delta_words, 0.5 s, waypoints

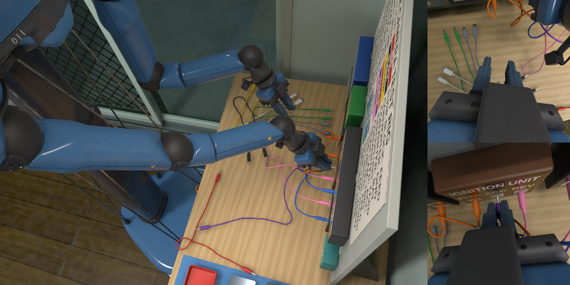R 183 1060 465, 60 78 -19, -29 -1 -96, 11. L 79 993 631, 45 83 -34, -60 0 -80, 28. Base. Camera 1156, -14 87 47, 99 16 0

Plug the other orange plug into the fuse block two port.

R right 4 up 3 near 1 tipnear 2 ccw 1 tipright 1 close 10 L away 1 tipaway 0 B500500500
